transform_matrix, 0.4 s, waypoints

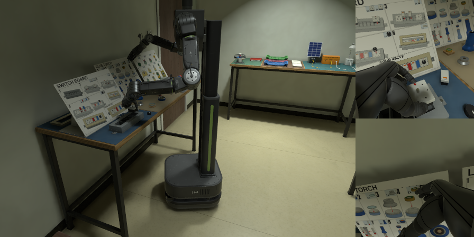R 454 -330 281, 32 73 -61, 72 -60 -34, 81, tips 13 -10 103, 18 89 104, 3 90 105, -11 90 102, -24 88 86. L 391 259 84, -23 -48 -85, -90 43 0, 26, tips 12 -12 104, 13 -65 105, 6 -37 53, -8 -35 47, -18 -35 43. Base. Camera 181 1553 567, -4 -92 -40, -100 5 -1
right matrix: 0.616 0.721 0.318 0.454 0.332 -0.603 0.725 -0.330 0.714 -0.341 -0.611 0.281; gripper: 0.081; thumb: 0.013 -0.010 0.103; index: 0.018 0.089 0.104; middle: 0.003 0.090 0.105; ring: -0.011 0.090 0.102; little: -0.024 0.088 0.086
left matrix: -0.361 -0.905 -0.227 0.391 -0.767 0.426 -0.480 0.259 0.531 0.001 -0.848 0.084; gripper: 0.026; thumb: 0.012 -0.012 0.104; index: 0.013 -0.065 0.105; middle: 0.006 -0.037 0.053; ring: -0.008 -0.035 0.047; little: -0.018 -0.035 0.043
base: 0.000 0.000 0.000

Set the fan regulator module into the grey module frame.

right matrix: 0.615 0.721 0.318 0.454 0.333 -0.603 0.725 -0.330 0.715 -0.341 -0.611 0.280
left matrix: -0.354 -0.908 -0.224 0.388 -0.770 0.418 -0.481 0.257 0.531 0.002 -0.848 0.071; gripper: 0.011; thumb: 0.015 -0.033 0.100; index: 0.015 -0.045 0.100; ring: -0.009 -0.036 0.047; little: -0.018 -0.035 0.042
